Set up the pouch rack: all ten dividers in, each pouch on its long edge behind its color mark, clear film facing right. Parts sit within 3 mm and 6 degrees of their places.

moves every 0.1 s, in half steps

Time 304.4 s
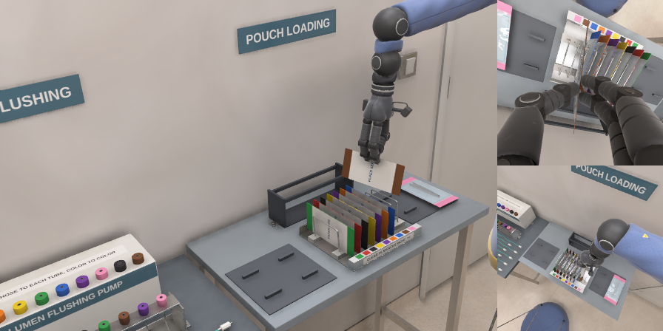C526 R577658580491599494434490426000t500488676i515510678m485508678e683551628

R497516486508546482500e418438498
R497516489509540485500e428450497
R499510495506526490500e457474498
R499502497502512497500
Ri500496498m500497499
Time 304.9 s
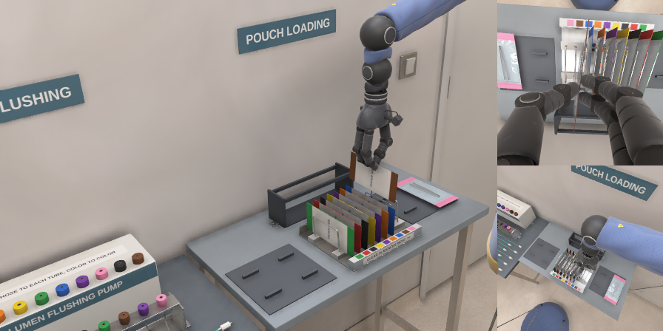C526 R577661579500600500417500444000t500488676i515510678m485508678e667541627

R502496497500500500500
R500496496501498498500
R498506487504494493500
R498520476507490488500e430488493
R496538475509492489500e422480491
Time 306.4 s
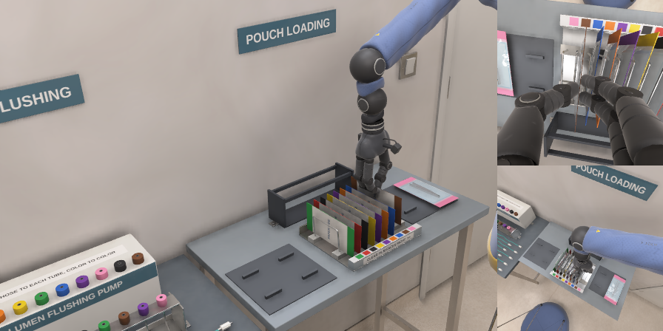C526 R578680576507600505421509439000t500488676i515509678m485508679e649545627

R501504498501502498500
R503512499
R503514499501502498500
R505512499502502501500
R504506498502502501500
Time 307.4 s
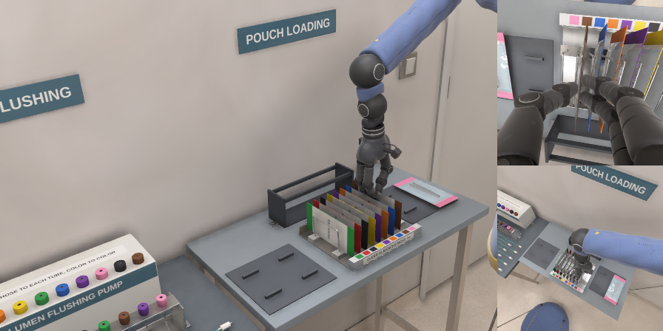C526 R579683576508599506420510441002t500486677i515511678m485510679e648547627

Ri500502500
Rt500500499m500504500
hold
Rm500502499
Rm500500499
hold
Rt500500501
hold
R499496497
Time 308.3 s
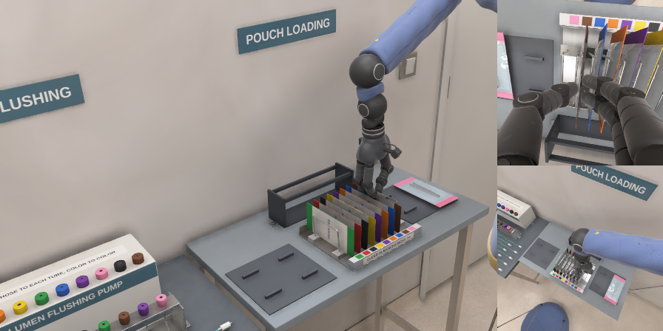C526 R579683576508599506420510441004t500486677i515512678m485513678e649547627

R499490497
R501482498t500496500i500504500m500504500
R504470500500494500500t500488500i500513500m500512500e516482500
R510464503498488499500t500480500i500521500m500520500e527476502
R523470516497478498500t500475500i500526500m500525500
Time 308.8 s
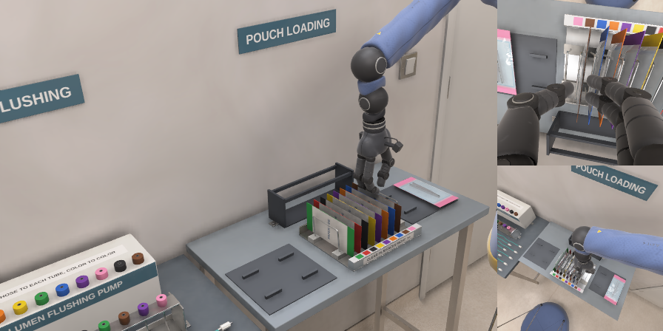C526 R580678577508600506423510438025t500475677i515523678m485523678e651543627

R537482529496470500500t500473499i500528500m500528500
R544492535496462500500t500473499i500527500m500527500
R546496536495454501500
R543496537495444501500t500490500e581502501
R543496537495438501500e580500499
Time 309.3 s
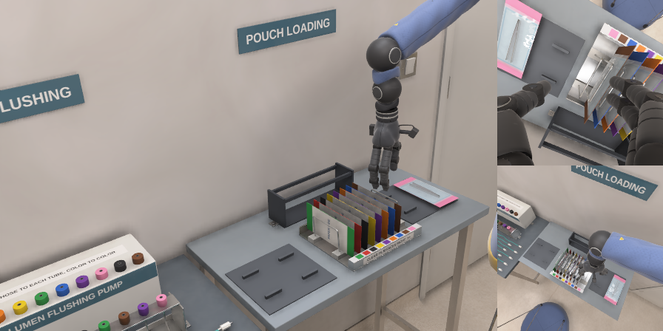C526 R590676586506600504451506413092t500442676i515556678m485556678e671543628

R542496534495436501500
R544498535495436501500
R544498535495436501500
R543498537496436502500e582508491
R543498537496436502500e583520489
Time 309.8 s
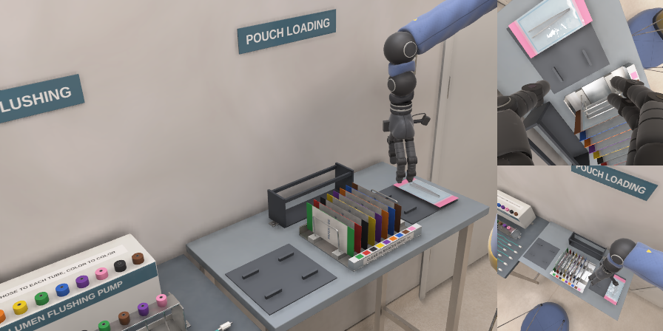C526 R602676597503600501508501400094t500441677i515557678m485557678e692544626

R544496535498436503500e588538485
R544496535498436503500e585536483
R544498535498436503500e578522481
R543496537499436502500e564510482
R544498535500434500500
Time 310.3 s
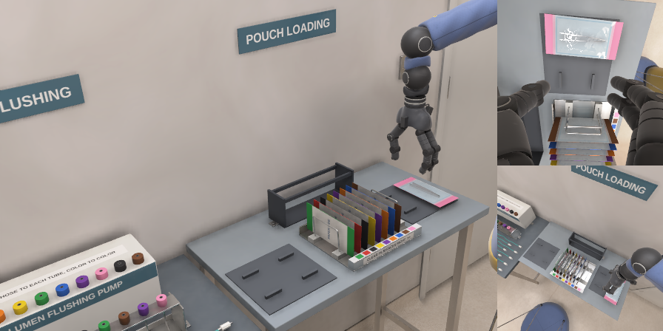C526 R614676607500600500561500421094t500441677i515558678m485557678e713550621

R542500534500434500500
R542506534500434500500
R540514535502434501500
R537522531502434501500
R532534524500434500500
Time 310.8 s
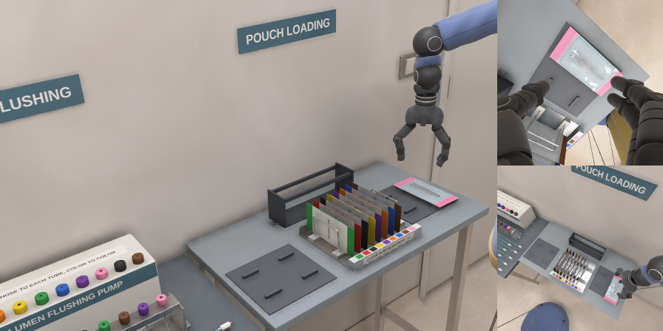C526 R624679617500600500595500470094t500441677i515558678m485557678e725555617

R524542519500434500500
R514544511502434501500
R508544502502436501500
R504540498502440501500e498522503
R502534497500446500500e498524503
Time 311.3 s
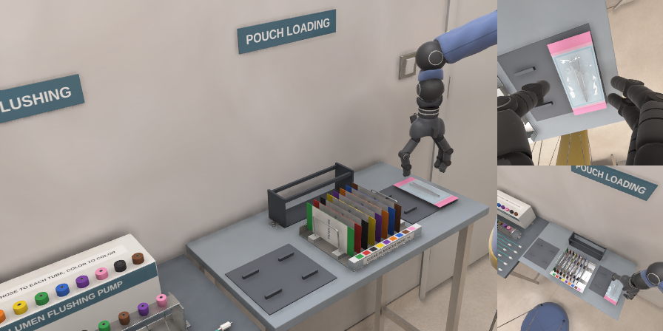C526 R628691620500600500596500528094t500441677i515558678m485557678e725559617

R502528497500456500500
R499520497501464503500
R499514497501474503500
R501508498500484500500
R499502497500492500500
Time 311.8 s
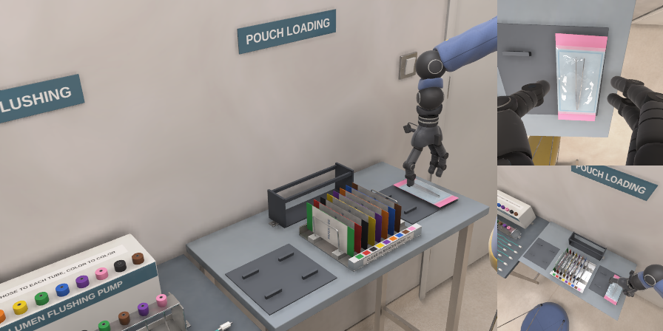C526 R628697620500600500584500555094t500441677i515558678m485557678e724561618

Re504516498
R500498496
hold
R500498496
R503506490501502498500
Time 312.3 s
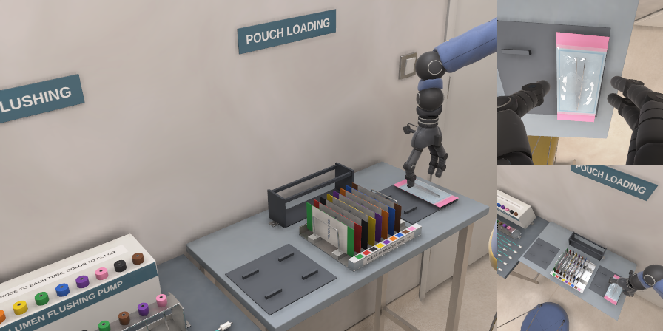C526 R628698620500600500583500556094t500441677i515558678m485557678e724562617

R507516483502502497500
R508524482504502498500
R506524485504502498500
R503522490
R501522494
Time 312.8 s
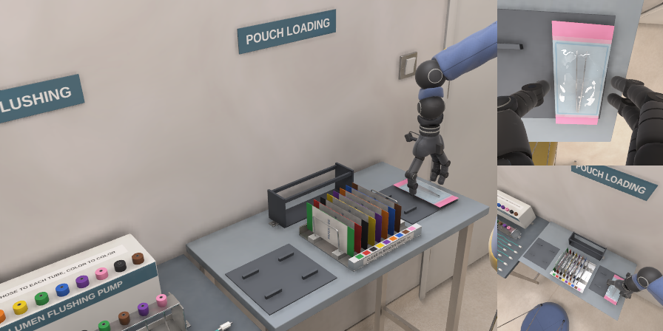C526 R630704617502600502584497554094t500441677i515558678m485557678e721564619

R502522497
R501516498
R501508498
hold
hold
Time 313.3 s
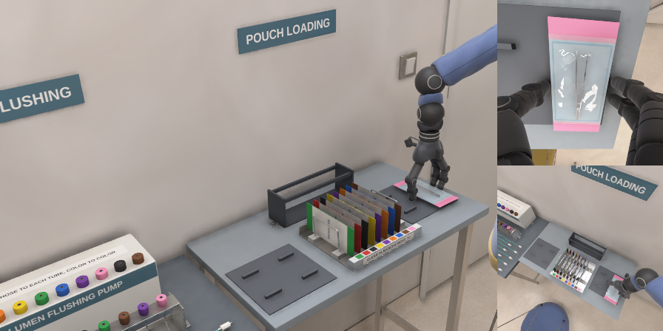C526 R630708617502600502584497555094t500441677i515558678m485557678e720565619

Rt500505500i500496500m500496500
Rt500506500i500495500m500495500
Rm500495500
Ri500495500m500495500
Rt500501500i500499500m500499500
Rt500503500i500498500m500498500
Rt500504500
R500498496t500505500i500498500m500497500
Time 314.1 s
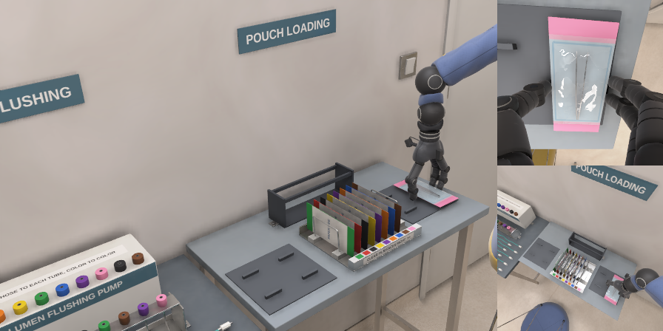C526 R630708617502600502584497554086t500444676i515553678m485553678e720565619

Ri500497500
hold
Rm500497500
R501496498i500497500
R501486498t500504500m500497500
R499472497
R499452497
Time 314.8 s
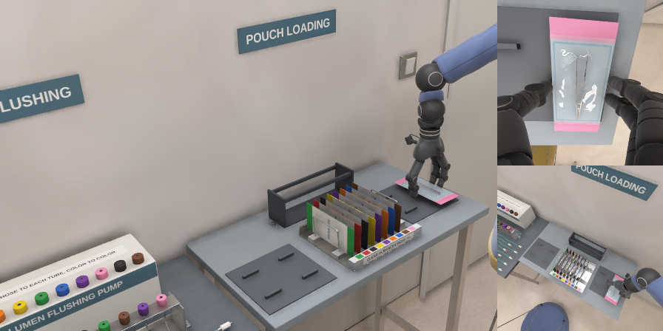C526 R630704617502600502584497554084t500445677i515552678m485552678e721564619

R498434496
R498410496
R495394497
R475396499
R448414502500500496500
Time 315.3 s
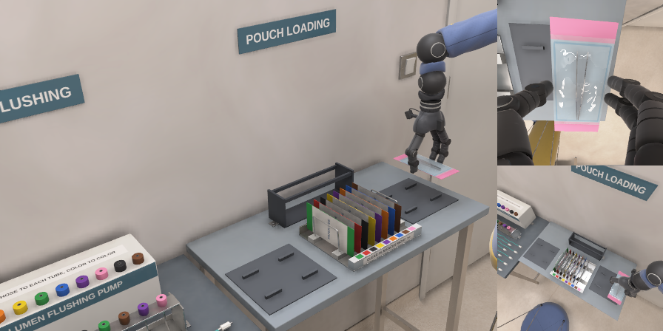C526 R627681617502600502584497554083t500446677i515552678m485552678e728560616

R415448506501500494500e411472536
R392480506503500495500e378474541
R383496505503498495500e365478539
R386498504503498495500t500504500i500497500m500496500
R388496505503498495500
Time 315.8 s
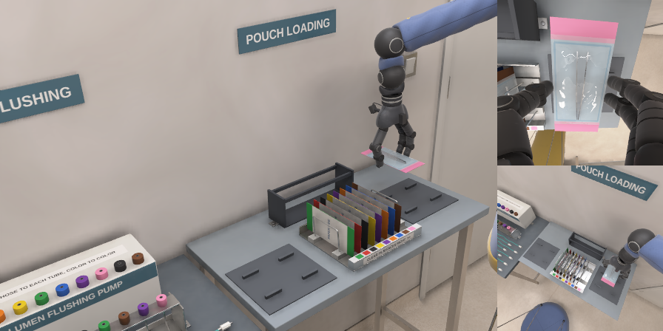C526 R599677619507600504583492555082t500446677i515551678m485551678e697554626

R389498504505498496500
R386496504504498498500e369478509
R386498504504498498500e363462500
R392498506504498498500
R403504503504500498500
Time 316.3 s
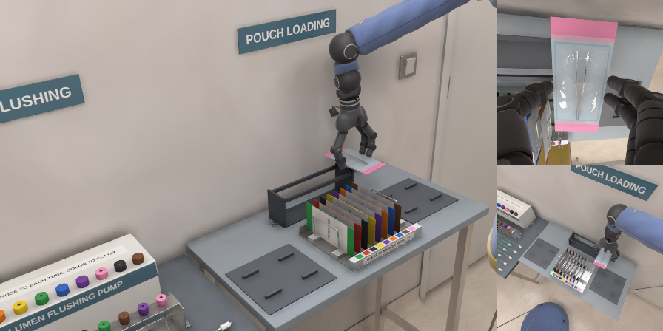C526 R569678622511599506582488556082t500447677i515551678m485551678e661548628

R436514502503500499500
R471522502
R496516500502500501500
R502504497
hold
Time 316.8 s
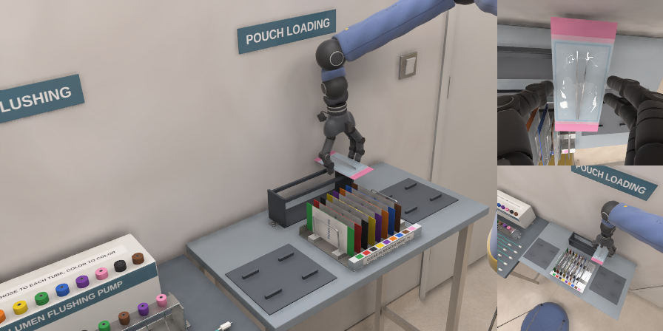C526 R563682622511599507582487556081t500447677i515551678m485550678e651550627

Ri500497500
hold
hold
R501506498
R501516498500498500500
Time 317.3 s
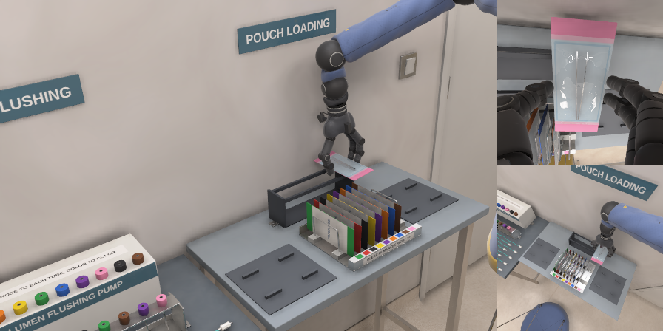C526 R563683622511599507582487556081t500447677i515550678m485550678e651551627

R501522498
R499518497
R500510496t500501500i500499500m500499500
Rt500499500i500501500m500501500
Rt500497500i500503500m500503500
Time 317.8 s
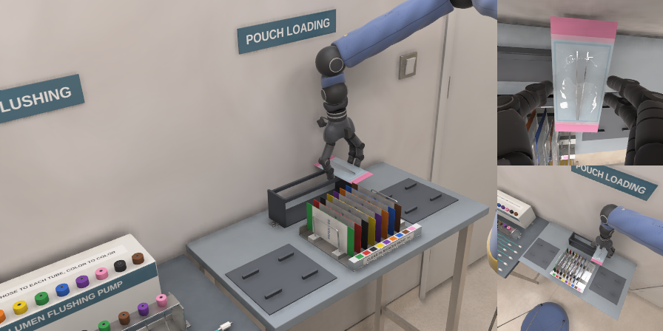C526 R563686622511599507581487557082t500446677i515551678m485551678e650553627

Rt500496500i500504500m500504500
Rt500495500i500505500m500505500
Rt500495500i500507500m500507500
Rt500496500
hold
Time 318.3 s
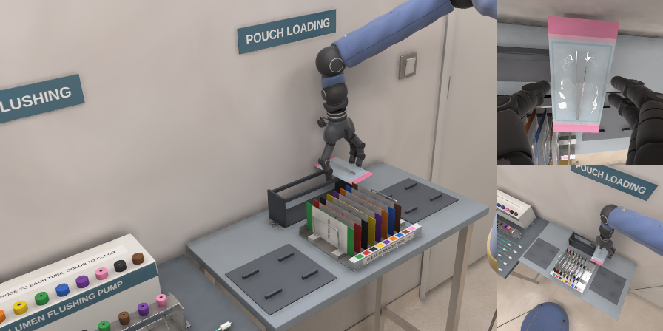C526 R563686622511599507581487557097t500439677i515559678m485559678e650553627

hold
Rt500501500i500499500m500500499
R501498498496500507500t500501500i500499500
R504498500491502515500t500503500i500497500m500497500
R510492503485502521500t500503500i500499500m500498500
R511486504483500525500t500504500i500499500e595510508
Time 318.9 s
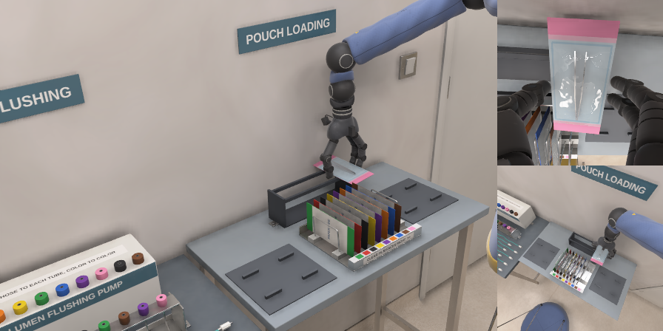C526 R564686623500600500583500556093t500442677i515557678m485557678e660555628

R511484504481500528500i500496500m500495500e598512503
R511486504481500528500t500503500m500495500
R513488505481500528500i500496500m500495500
R512488507481500528500t500504500i500496500m500495500
R515492506478500529500t500504500i500496500m500495500
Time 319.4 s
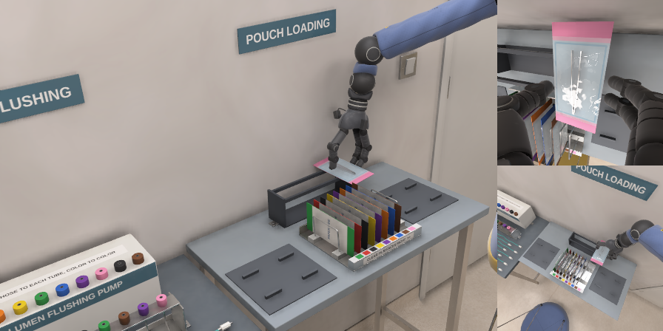C526 R566683625476596484579529554083t500447677i515553678m485551678e685558628

R515494506478500529500t500505500i500492500m500495500
R514494508481500528500t500505500i500495500m500495500
R514496508481502528500t500505500i500495500m500495500
R515498506481502528500t500505500i500495500m500495500
R517500507481500528500t500505500i500495500m500495500
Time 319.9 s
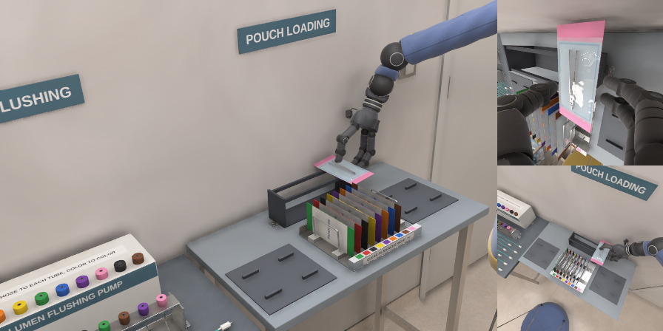C526 R569683627454583468569556547068t500454677i515545678m485544678e704564624

R515500506482500527500t500505500i500495500m500495500
R513500505483500525500t500505500i500495500m500495500
R511500504488500521500t500505500i500494500m500495500
R510500503492500514500t500505500i500494500m500495500
Rt500505500i500495499m500496500
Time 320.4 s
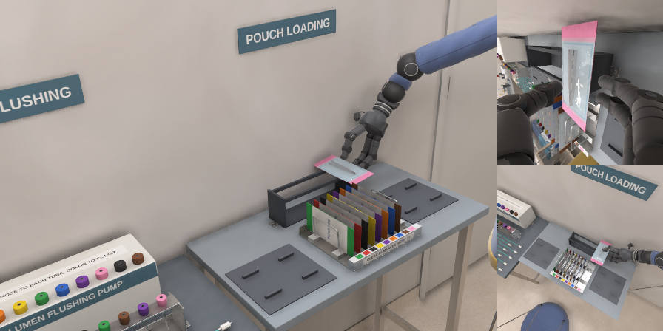C526 R572683629441570460558571540053t500461677i515537679m485537678e714569621

Rt500503499
Rt500502500i500498500
Rt500503500i500497500m500498500
R501498498499502502500t500503500i500496500m500496500
R506502501491502511500t500505500i500495500m500495500
R511504504485500521500t500505500i500495500m500495500
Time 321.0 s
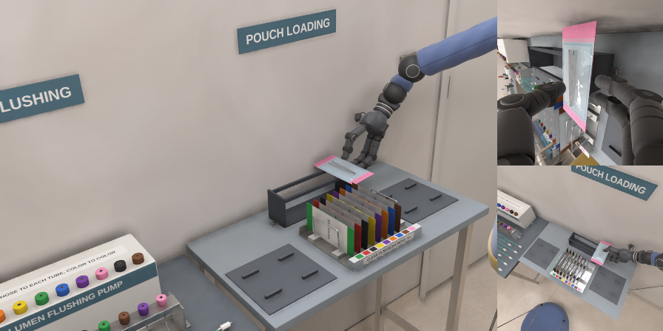C526 R572683629439567458555574538043t500466676i515532678m485532678e715570621

R513510505481500528500i500495500m500495500
R510512503480500530500t500505500i500495500m500495500
R508512502479502532500t500505500i500495500m500495500
R504510500479502532500t500508500i500495500m500492500
R504510498480502530500t500504500i500495500m500495500
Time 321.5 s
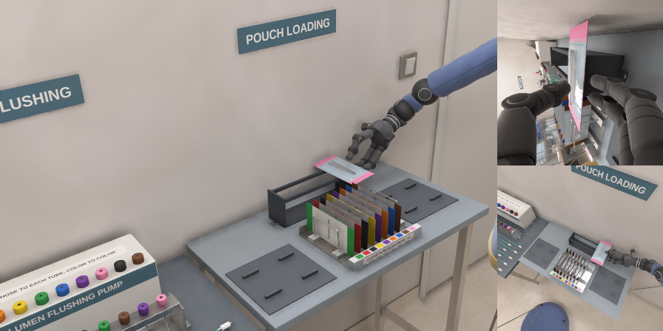C526 R573686630425541448534591523027t500474676i515524678m485524678e717579619

R500506496481500528500t500504500i500495500m500495500
R499506495483500525500t500504500i500495500m500495500
R497504493485502521500t500504500i500495500
R498502496488502516500t500504500i500495500m500495500
R500500496493500512500t500504500i500495500m500495500
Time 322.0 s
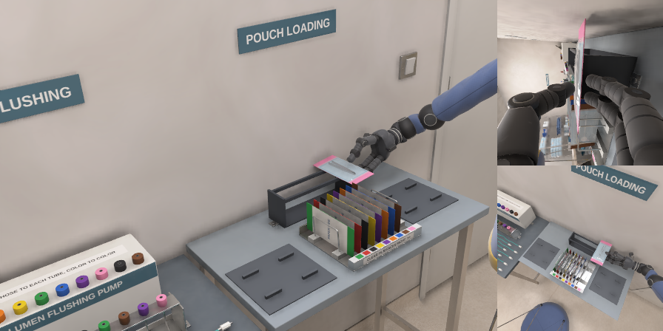C526 R573687629419518444515598510014t500481676i515517678m485517678e715592617

R501498498496500507500t500504500i500495500m500495500
Rt500504500i500495500m500495500
Rt500504500i500495500m500495500
Rt500504500i500495500m500495500
Rt500504500i500495500m500495500
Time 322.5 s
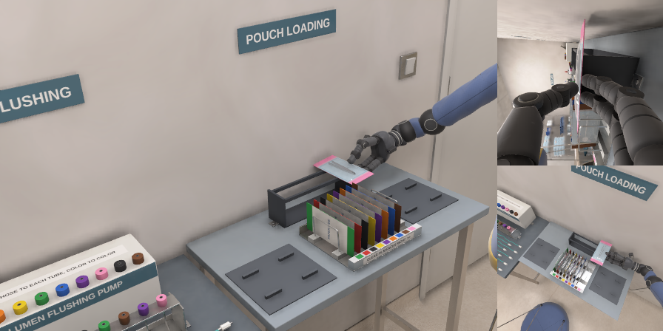C526 R573688629418514444512599508002t500486676i515511678m485511678e715594617

Rt500501499i500499499m500499499
Rt500503498i500498498m500497498
R500496496t500505498i500497498m500496498
Rt500505498
R500494496
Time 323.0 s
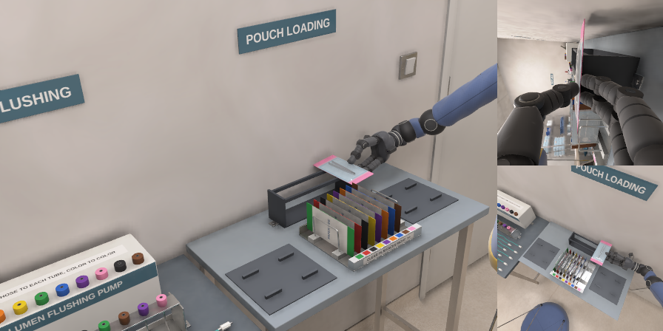C526 R573688629418514444512599508000t500488676i515510678m485510678e715594617

R500478496503500495500i500496499
R501462494507502488500e512450507
R503448490506502482500m500496498
R505444484500502477500
R506442482490506466500
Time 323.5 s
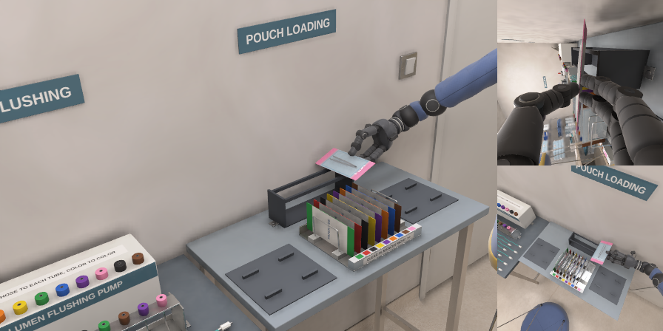C526 R574678627420526446526596509000t500488676i515509678m485509678e720582617

R506442478483512458500
R506442474477516452500
R508442467475520448500
R508442463473524447500
R508444458471528443500
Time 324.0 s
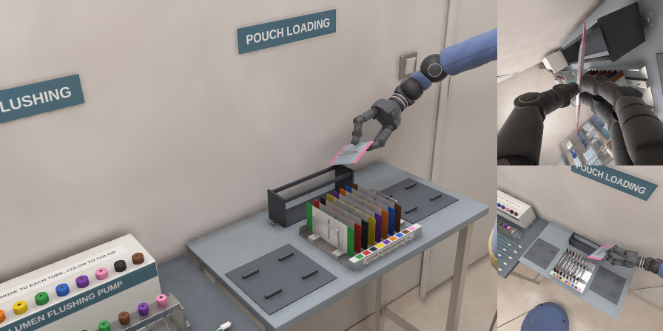C526 R576664620427549452564574479000t500488676i515509678m485509678e731571614

R508448456469534442500
R508454451470538440500
R510458448472544441500
R509460445473548440500
R510468443473552440500
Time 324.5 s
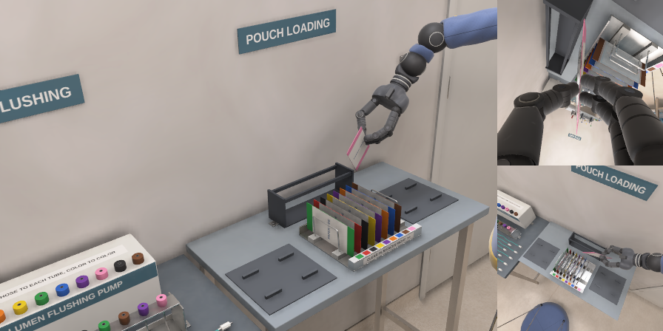C526 R579654608442572462573525436000t500488676i515509678m485509678e734566613

R508474444475556444500e473484514
R506480443479560446500
R505484445481562449500
R506492447485562451500
R505496452486564452500
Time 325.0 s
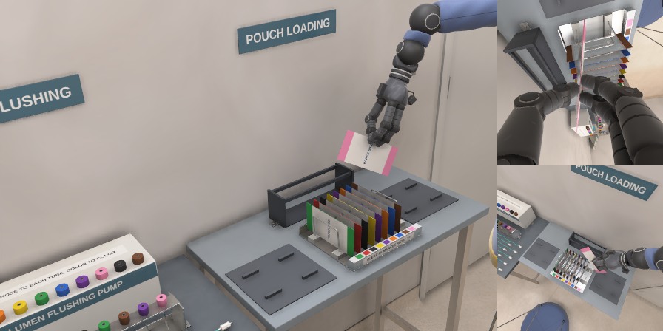C526 R582651595460588475528485405000t500488676i515509678m485509678e725563617

R504500454489566456500
R500504456492568458500e420488529
R500510461497566461500e414484528
R498512464500566465500
R499516467501564468500e411486521
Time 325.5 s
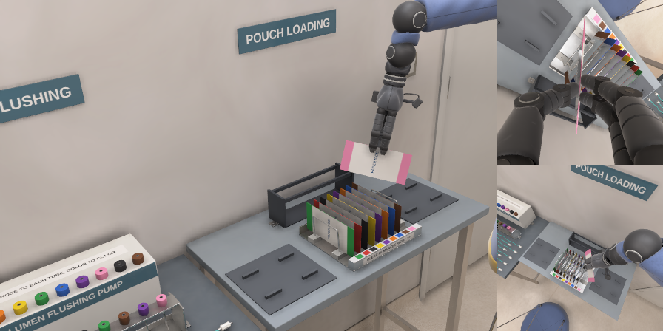C526 R583654586480597488463481409000t500488676i515509678m485509678e705561624

R497516473503562472500
R497520477506558474500
R499522483507552476500
R498518487507546481500
R497518489509542485500
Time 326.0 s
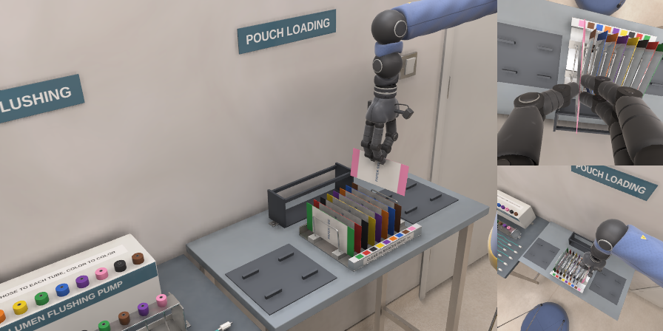C526 R583660583497600498422496437000t500488676i515509678m485509678e683559628

R500510493506528490500
hold
hold
R499510483508498491500e453472500
R496526475512498484500e406448498
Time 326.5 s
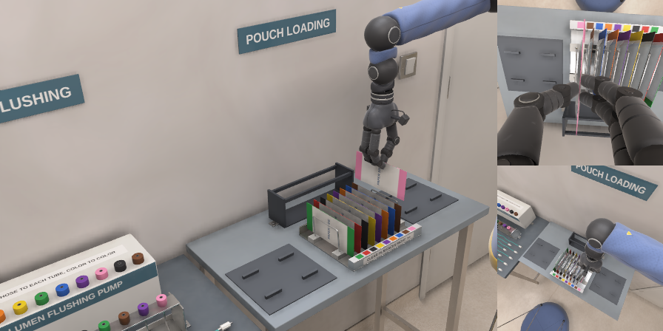C526 R583663580504600503418504443000t500488676i515509678m485509678e673558629

R494540475512498484500e399446494
R497548486509500489500e431460494
R505554491e459476494
R510550499e481484496
R508538502e488484497
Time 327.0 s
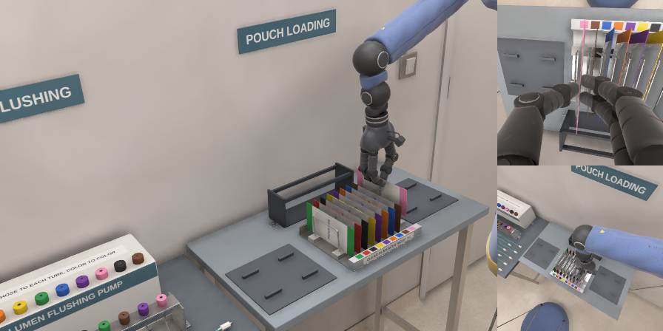C526 R583676579511599508418513444000t500488676i515509678m485509678e655547627

R506532501e494496499
R501516498e500504500
Re511512502
hold
hold
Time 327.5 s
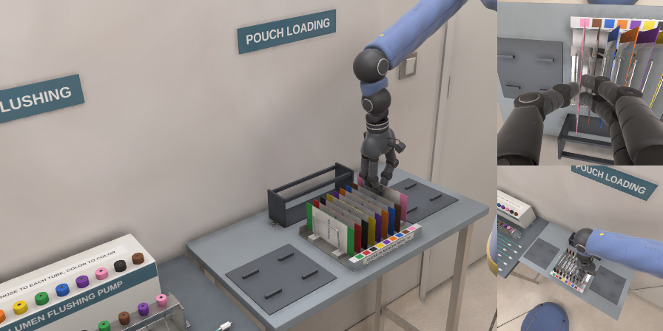C526 R583680579510599508418513444000t500488676i515509678m485509678e654547627

hold
hold
R501504498498500499500
R503510499
R504514500
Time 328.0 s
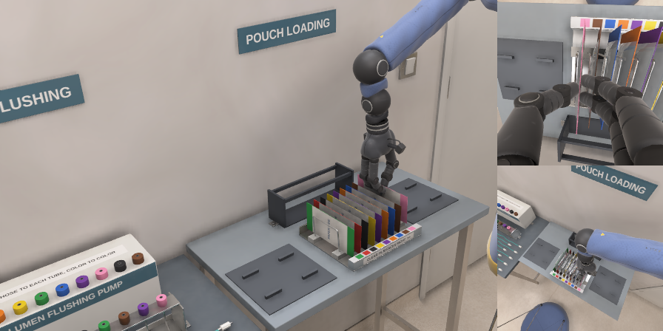C526 R584681580511599507418513444000t500488676i515509678m485509678e654548627

R504512498499500502500
R502506497
R501498498500500500500m500498500
R501496498t500501500i500499500m500499500
Rt500499500i500501500m500501500
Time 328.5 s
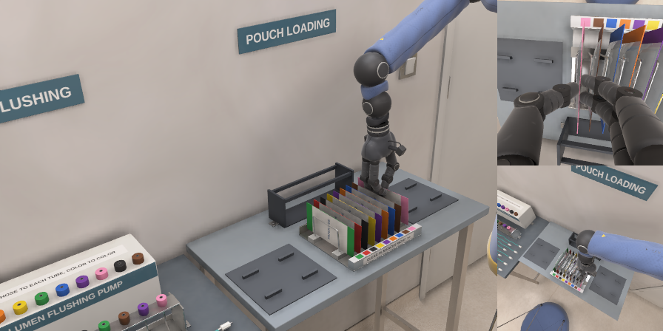C526 R584683580510599506418512444000t500487676i515509678m485510678e655550628

Rt500498500i500502500m500502499
hold
Rm500501500
Ri500502500m500502500
Ri500502500
Ri500502500m500502500
hold
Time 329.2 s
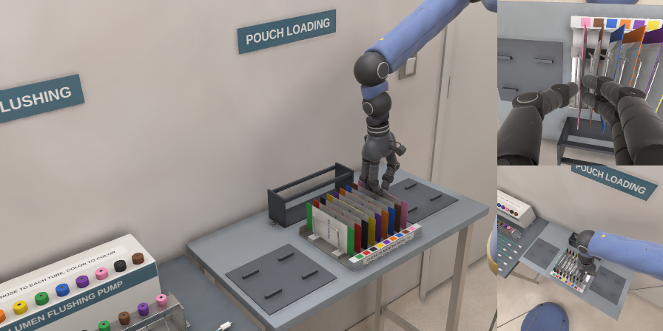C526 R584683580510599506418512444005t500486676i515513678m485513678e655550628

Rt500500501m500501501
R499494497
R499480497
R500464496t500495500i500505500m500504500e512478500
R499440490499500502500t500493500i500507500m500506500e515466498
R495424481498500503500m500506500e523462497
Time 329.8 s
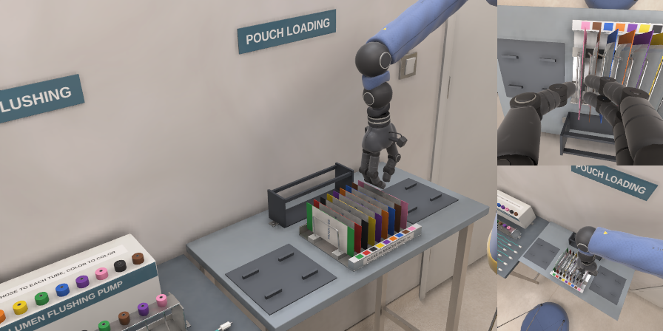C526 R584674579510599506418511444014t500481677i515518678m485517678e656545627

R486420461496500507500e521464496
R482426445495500509500
R478434438492500509500
R479446441493500508500
R484460456494500506500
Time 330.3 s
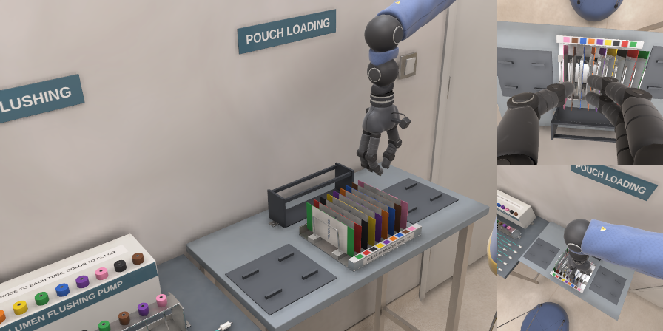C526 R579657566502600501418502443019t500479677i515520678m485520678e658537626

R491474472495502504500
R495486485
R500494493499500502500
hold
hold
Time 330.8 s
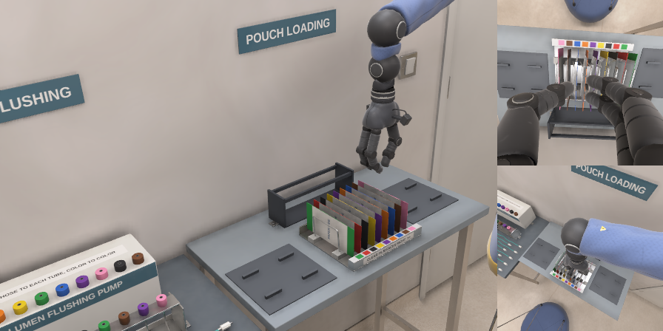C526 R578655563500600500417500444019t500479677i515520678m485520678e658536626

hold
hold
hold
hold
hold
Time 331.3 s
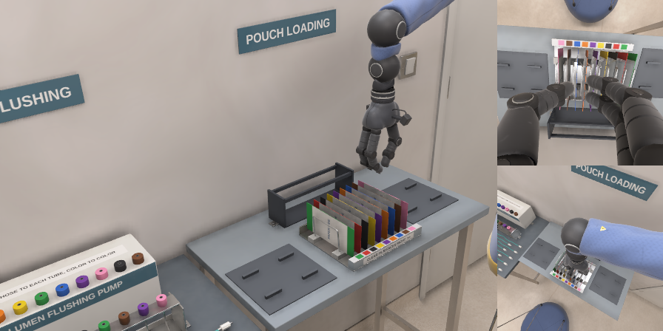C526 R578655563500600499417500444019t500479677i515520678m485520678e658536626

hold
